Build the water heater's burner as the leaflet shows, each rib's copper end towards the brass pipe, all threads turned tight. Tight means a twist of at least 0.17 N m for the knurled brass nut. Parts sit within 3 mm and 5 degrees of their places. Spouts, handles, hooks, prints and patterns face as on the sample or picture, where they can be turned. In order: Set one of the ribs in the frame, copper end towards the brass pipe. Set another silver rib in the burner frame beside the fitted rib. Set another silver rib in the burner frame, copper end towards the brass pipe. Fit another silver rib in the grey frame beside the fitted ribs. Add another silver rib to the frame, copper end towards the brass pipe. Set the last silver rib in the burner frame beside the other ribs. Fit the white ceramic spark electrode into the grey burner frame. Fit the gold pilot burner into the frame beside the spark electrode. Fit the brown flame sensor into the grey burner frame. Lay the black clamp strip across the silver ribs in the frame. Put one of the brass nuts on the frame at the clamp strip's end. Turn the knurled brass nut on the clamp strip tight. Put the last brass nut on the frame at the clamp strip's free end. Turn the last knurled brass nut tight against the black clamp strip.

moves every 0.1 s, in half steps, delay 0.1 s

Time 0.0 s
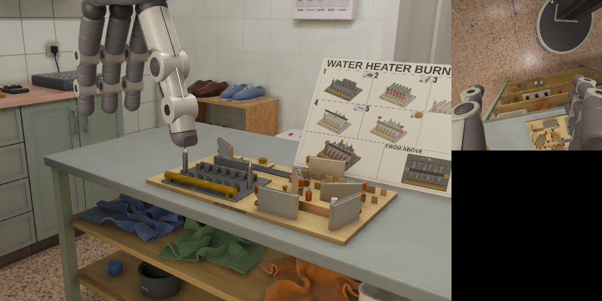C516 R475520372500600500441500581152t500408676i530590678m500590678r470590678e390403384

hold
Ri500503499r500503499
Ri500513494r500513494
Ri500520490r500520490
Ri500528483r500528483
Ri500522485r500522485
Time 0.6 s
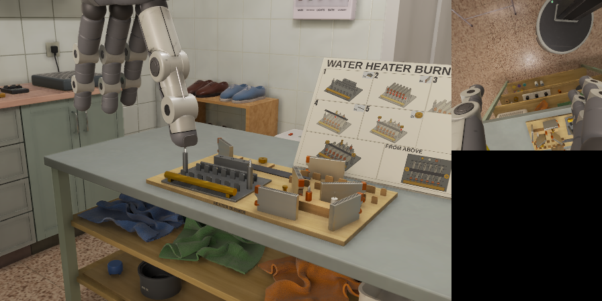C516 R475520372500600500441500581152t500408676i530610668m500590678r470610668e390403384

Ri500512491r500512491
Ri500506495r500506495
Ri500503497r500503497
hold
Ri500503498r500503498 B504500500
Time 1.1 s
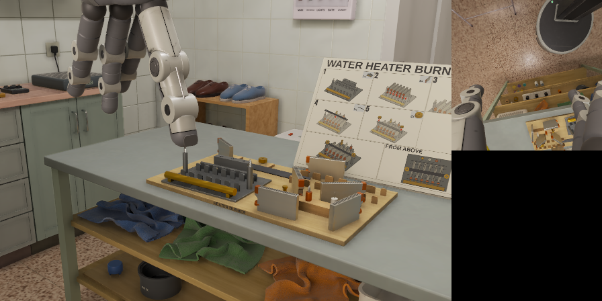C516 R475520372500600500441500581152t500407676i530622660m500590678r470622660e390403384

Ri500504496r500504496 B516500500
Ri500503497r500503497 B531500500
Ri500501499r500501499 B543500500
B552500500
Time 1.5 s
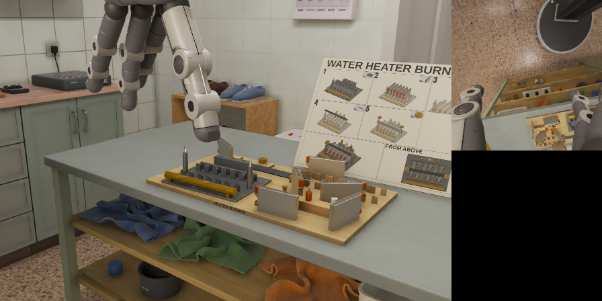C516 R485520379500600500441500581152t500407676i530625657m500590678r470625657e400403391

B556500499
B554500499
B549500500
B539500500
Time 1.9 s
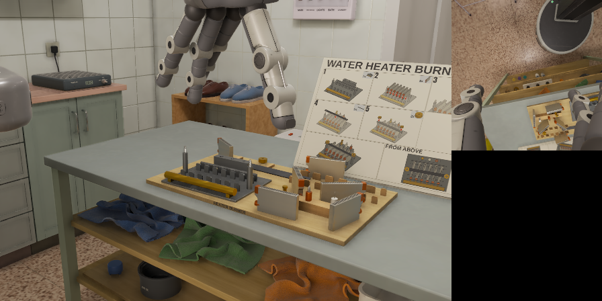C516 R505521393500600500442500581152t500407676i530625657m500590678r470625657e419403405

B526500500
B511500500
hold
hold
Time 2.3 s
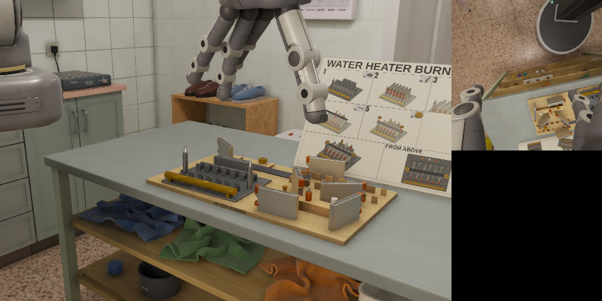C516 R510520397500600500442500581152t500407676i530625657m500590678r470625657e425403409

hold
hold
hold
hold
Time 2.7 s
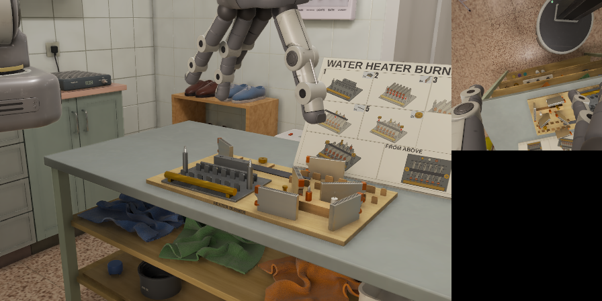C516 R510520397500600500442500581152t500407676i530625657m500590678r470625657e425403409

hold
hold
R509506514500504500500t500507500m500493500
R518514529500512500500t500512500m500488500
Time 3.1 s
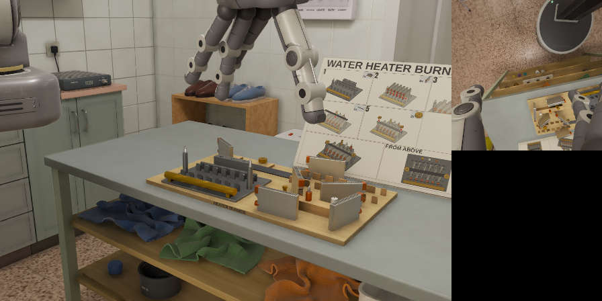C516 R511521398500600500443500582152t500409676i530625657m500588678r470625657e426403409

R536526553500528500500t500511500m500489500
R550536575500542500500t500509499m500490499
R557538582500554500500t500507499m500490499
R557538582500564500500t500507500m500489500
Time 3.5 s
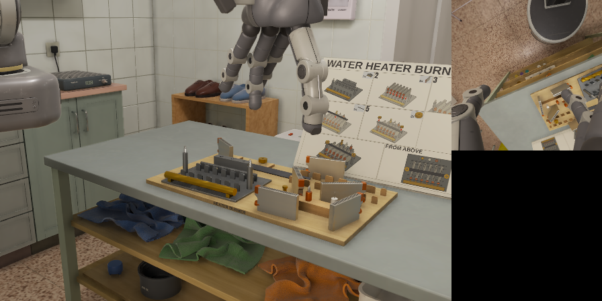C516 R523529415499600500477500597125t500423676i530625657m500571678r470625657e437407409

R554538582499570498500t500507500m500489500
R553538580499572498500t500507500m500495500
R553538580501574497500t500508500m500495500
R553538580501578497500t500508500m500498500
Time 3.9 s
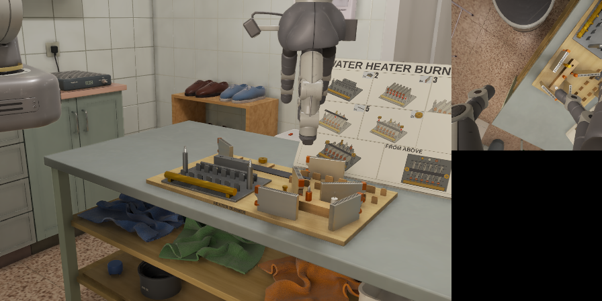C516 R533537431499600500526500597110t500430676i530625657m500564678r470625657e452414416

R553536580501578497500t500499500i500499501m500494500r500499501
R554540582501580497500t500499500i500501500m500499500r500501500e559540545
R555544583502582499500t500503499
R559550586502580499500t500503500i500499501m500497501r500499500
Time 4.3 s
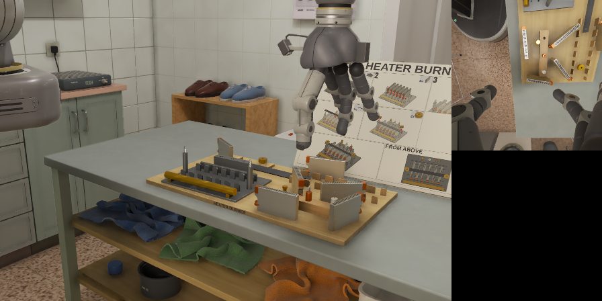C516 R546546449499600500578501562105t500432676i530626656m500561678r470626656e466423427

R561558589499580498500t500502500i500499501m500501500r500499501
R554568582499570498500t500502500r500501499
R546576568501556497500i500501499r500504496
R531566542501538497500r500502498
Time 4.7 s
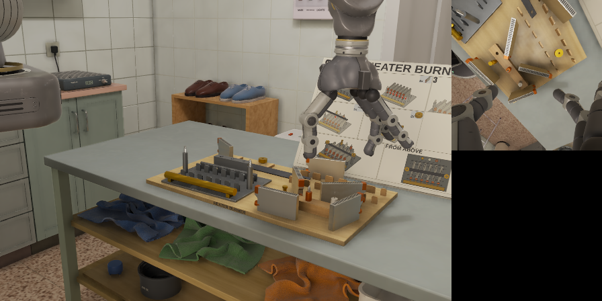C516 R557561467498600499599502513103t500435676i530624658m500561678r470623658e479439441

R516546518501520497500r500502498
R505524504502508496500r500503497
Ri500502498
hold
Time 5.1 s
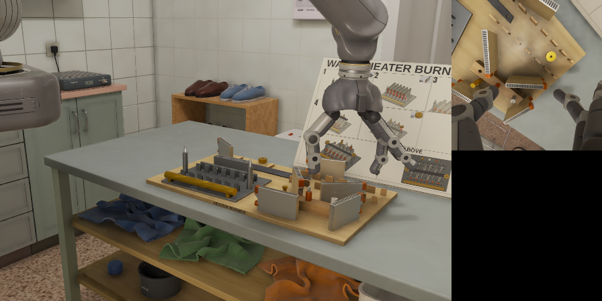C516 R560568469500600500600500504102t500435676i530623659m500561678r470622659e482443444

R500500500500500500500
hold
hold
R500504500
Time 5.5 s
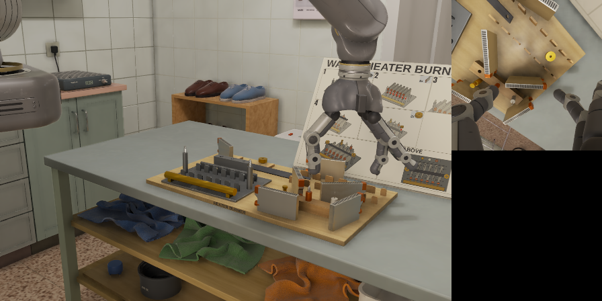C516 R560568469500600500600500504102t500435676i530623659m500561678r470622659e482443444

R500512500
R500524500
R501534502
R501532502
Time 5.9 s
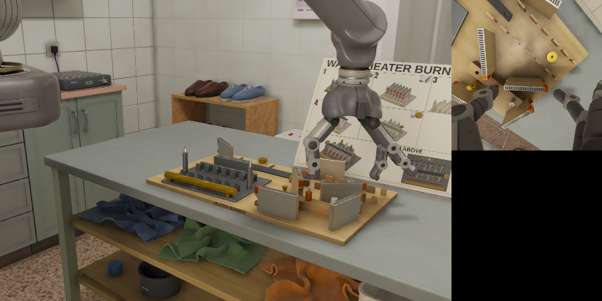C516 R560573470500600500600500504102t500435676i530623659m500561678r470622659e484446444

R500522500t500502500i500502498m500498500r500503498
R500510500t500505500m500495500
hold
Rt500504500m500495500
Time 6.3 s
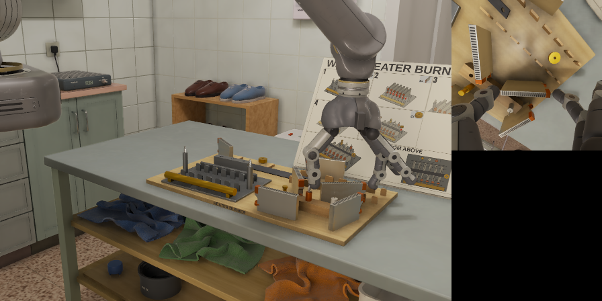C516 R560576470500600500600500504095t500439676i530622660m500557678r470624657e485448445

Rm500495500
R500500500t500502500m500495500
Rt500503500m500495500
Rt500499500m500499500
Rt500504500i500501499m500492500r500497502
Rt500509500i500497502m500485499r500493506
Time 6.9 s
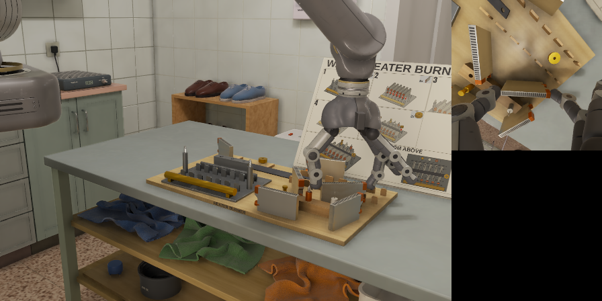C516 R560576470500600500600500504090t500440676i530622660m500553678r470624657e485448445

Rt500513500i500493505m500481498r500492506
R498490501i500492506r500492506
R498476501499502498500t500514500i500495504m500481498r500492506
R493448504499514498500i500498501r500492505e482466497
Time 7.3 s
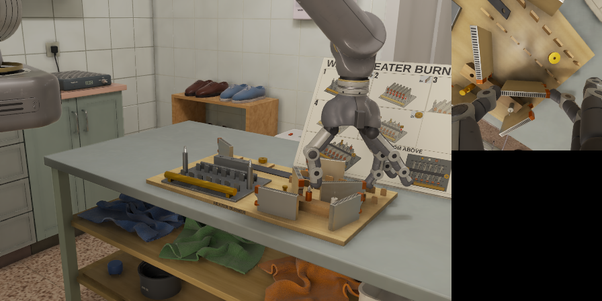C516 R559573470500600500600500501087t500441676i530609670m500552678r470613666e484446445

R482420509500530500500t500514499m500480498r500492505
R460416519500544500500r500492505
R435428532500556500500i500502498r500493504
R416450546501568502500r500493504
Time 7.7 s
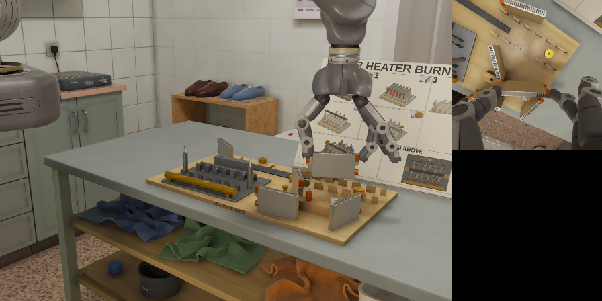C516 R549556475501600500593499464087t500442676i530603673m500552678r470604671e474432447

R401474553501576502500r500493504
R398490553499580503500
R400496552499582503500r500494503
R402500551498582501500
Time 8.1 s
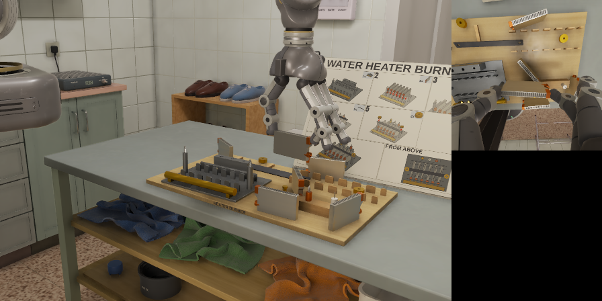C516 R529554486500600500561500421087t500442676i530602674m500552678r470598675e459420458

R403500550500582500500
R402498551500582500500
R399498550501580502500
R398500553501578502500e441478530
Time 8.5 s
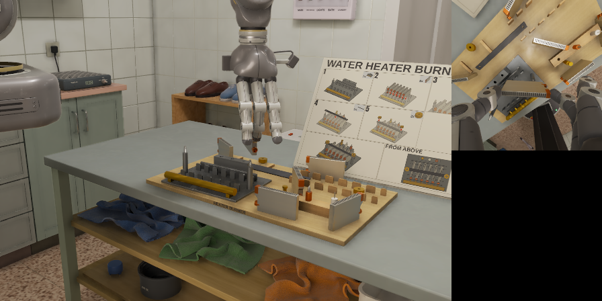C516 R504554499500600500494501400087t500442676i530602674m500552678r470595676e445413467

R397502554498574501500e441482530
R400508552498566501500
R408518549500554500500
R428524536500538500500
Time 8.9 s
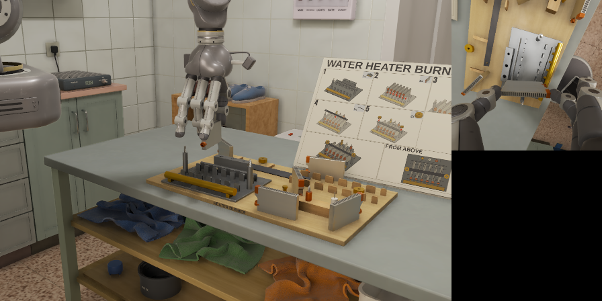C516 R485556509501600500452500412087t500442676i530602674m500552678r470595676e432410474

R460526519501522502500
R484522508501510502500
hold
hold
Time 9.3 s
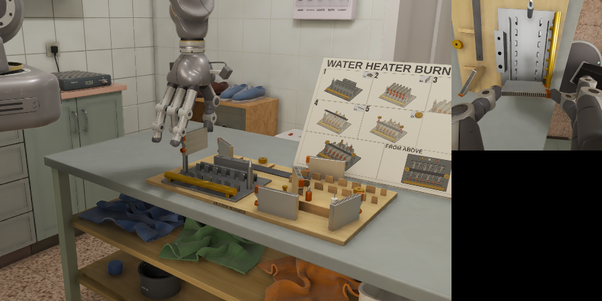C516 R479560512500600500443500418087t500442676i530602674m500552678r470595676e431411478

hold
R500500500
R500506500
R502516499
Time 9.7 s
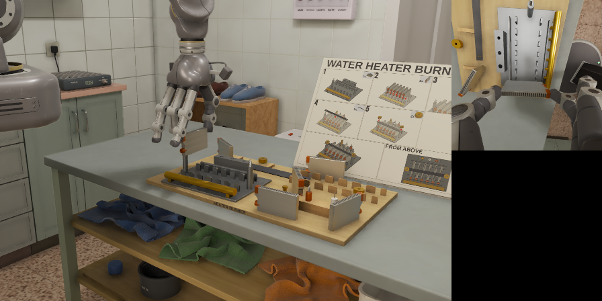C516 R479561512500600500444500417087t500442676i530602674m500552678r470595676e431412478

R501528497498498501500
R501542497
R502546499
R502538499
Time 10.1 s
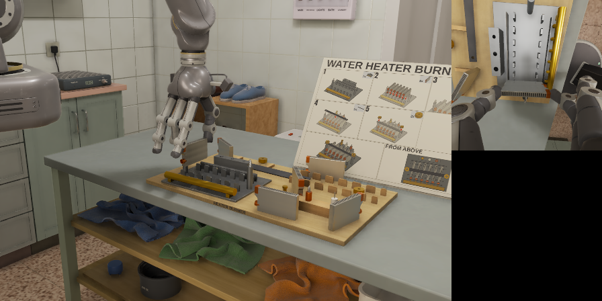C516 R479569512499600499444499417087t500442676i530602674m500552678r470595676e436416483

R500528500
R499522498
R500516500
hold
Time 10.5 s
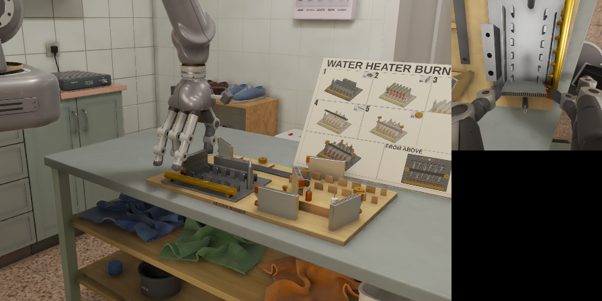C516 R479575512500600499444499417087t500442676i530602674m500552678r470595676e439420485

hold
hold
Rt500510500i500506497m500483498
R500500500t500504500i500502499m500494500
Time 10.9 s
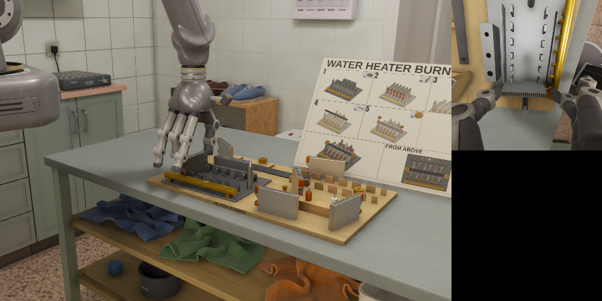C516 R479575512500600499444499417087t500442676i530603674m500552678r470595676e439420485

Rt500499500i500499500m500501500
R500502500t500498500m500502500
Rt500497500i500498501m500503500
Rt500496500m500504500
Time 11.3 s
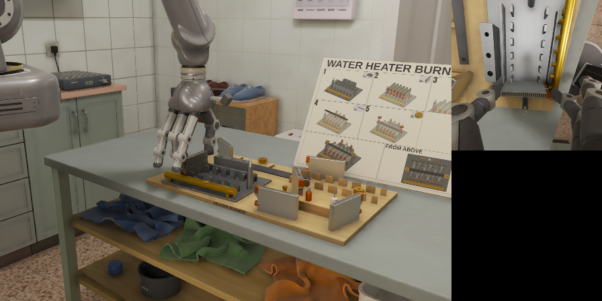C516 R479575512500600499444499417092t500439676i530602674m500555678r470595676e439420486

Rt500492500i500511494m500511500r500513493
Ri500515490m500509500r500520489
Rt500495500i500517487r500520488
Rt500499500i500512491r500516489
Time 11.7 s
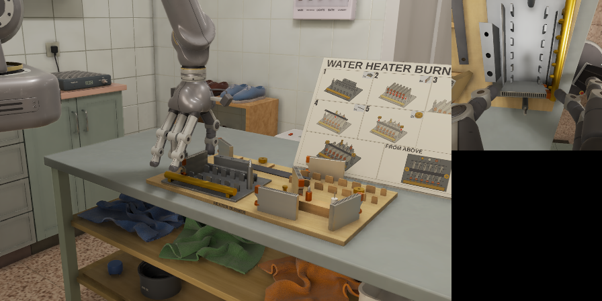C516 R479575512500600499444499417108t500433676i530616664m500564678r470613666e439420486

Rr500511492
Rt500501500i500508493r500507494
Ri500505495r500503497
R500498500r500502498
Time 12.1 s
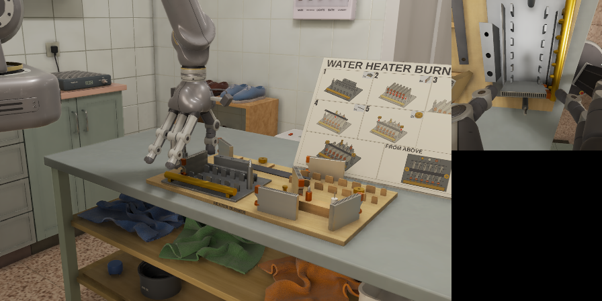C516 R479575512500600499444499417108t500433676i530623659m500564678r470621660e439420486

R500496500i500503497r500503497
R500486500i500503497r500503497
R502472496i500503497r500505496
R516458485i500503497r500503497
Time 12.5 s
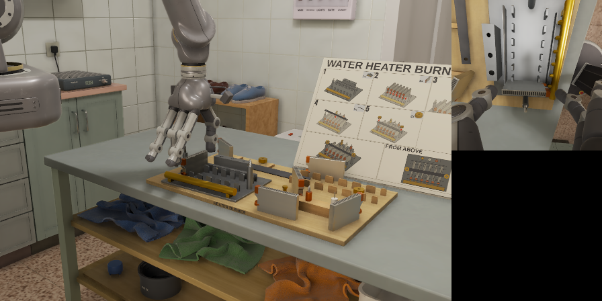C516 R479572511500600499444499417108t500433676i530620661m500564678r470620661e437418484

R536450470500504500500t500503500i500504496m500498500r500505496
R560458450498506501500m500496500r500503497
R581472434498506501500t500502500i500505495m500498500r500504496e534496460
R591488428500508500500t500503500i500505496m500495500r500503497
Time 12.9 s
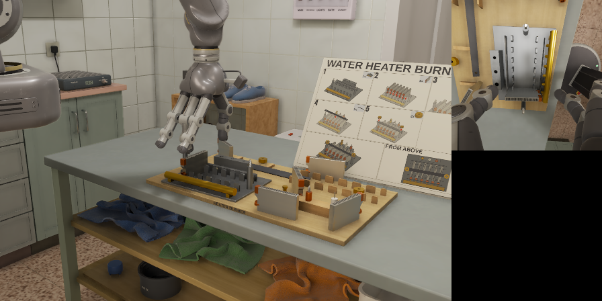C516 R492563501500600499441499419103t500435676i530619662m500562678r470621661e440414476

R593496422500510500500t500501500i500505495m500500499r500504496
R593500422500510500500t500503500i500504496m500494500r500504497
R592500425500510500500t500499500i500505496m500502500r500503497
R592500425500512500500t500499500r500505496
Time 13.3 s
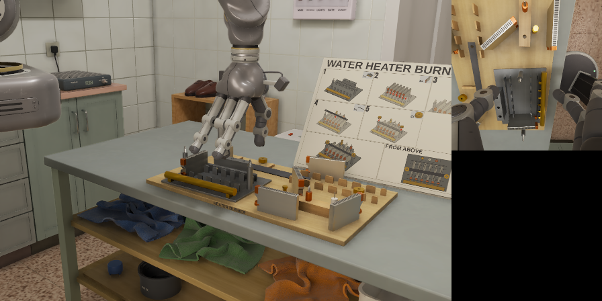C516 R515562482499600499434499424100t500436676i530621661m500560678r470622659e451418469

R592500425499512498500t500499500i500505496
R592500425499510498500i500504496r500502498e553530468
R592500425500510500500i500502498e556532465
R593502422500510500500e555538467
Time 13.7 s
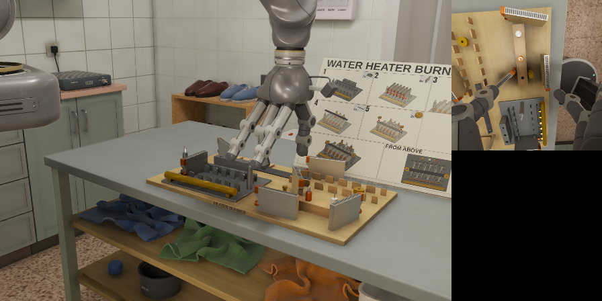C516 R533562467498600499429498429102t500436676i530625657m500562678r470625657e463425463

R591504423499508498500e552542467
R585510432499506498500
R576516440501506497500
R550522459501504497500
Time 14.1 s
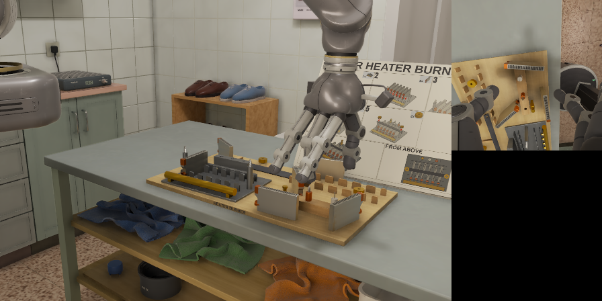C516 R552564451498600499425498434102t500436676i530625657m500562678r470625657e475436456

R525524479
R508514495
hold
hold
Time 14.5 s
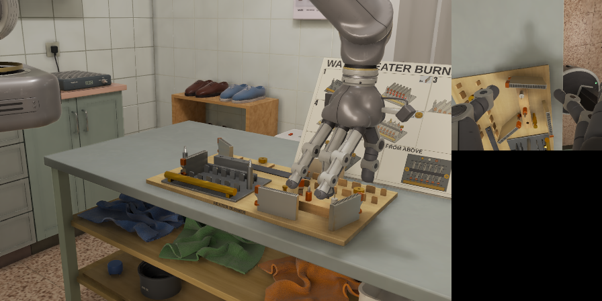C516 R556568448499600499425498434102t500436676i530625657m500562678r470625657e478439454

R498508501
R498518501500502500500
R498528501
R500534500
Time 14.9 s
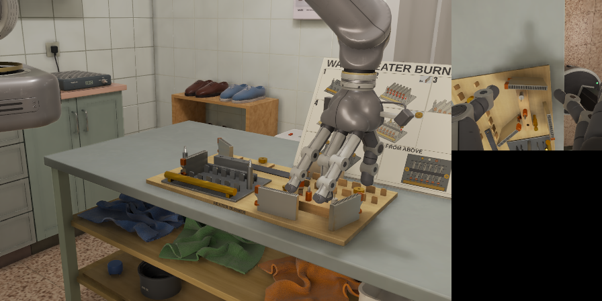C516 R555571448499600499424498435102t500436676i530625657m500562678r470625657e479441455

R500528500
R500518500t500504500m500496500
R500508500t500505500m500495500
Rm500495500
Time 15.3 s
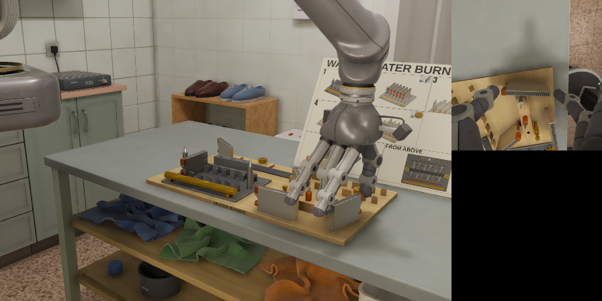C516 R556576448499600499424498435097t500438676i530625657m500559678r470625657e481444455

Rm500495500
Rt500502500m500495500
Rt500502500m500495500
Rt500503500m500499500
Rt500501500i500499501m500496500r500499501
Rt500506500i500495505m500489500r500495504
Rt500510500i500493506m500482499r500493506
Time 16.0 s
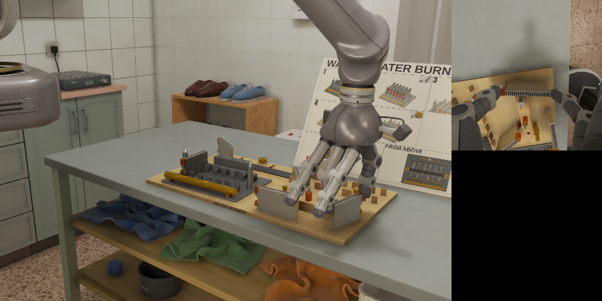C516 R556576448499600499424499435089t500441676i530624658m500554678r470623658e481444455

R500498500t500512499i500493506m500481498r500492506
R500484500t500514500i500492506m500481498r500492506
R500466500t500514499i500492506r500492506
R498438501500498500500i500492506m500481498r500492505
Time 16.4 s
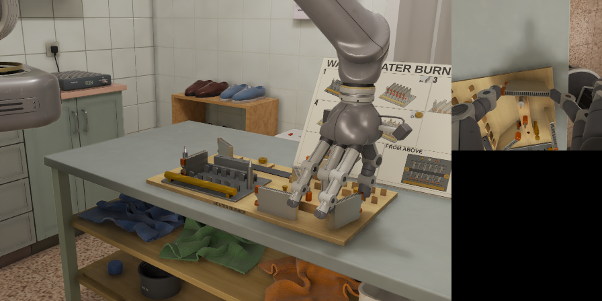C516 R556574448499600499424499435087t500442676i530616665m500552678r470615664e479442455

R493420504500492500500i500492505r500492505
R479422518500474500500i500492505m500480498r500492505
R458438534501450502500i500494504r500492505
R441460552499430503500i500493504r500492504e454446491
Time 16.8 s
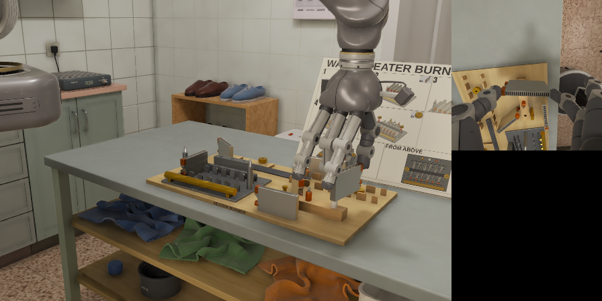C516 R552558451500600499435499424087t500442676i530606671m500552678r470605671e471430454

R430478558498416501500i500495502r500491504
R430490558500410500500i500498501r500493504
R434496556501410502500i500497501
R439498553499412503500i500496502
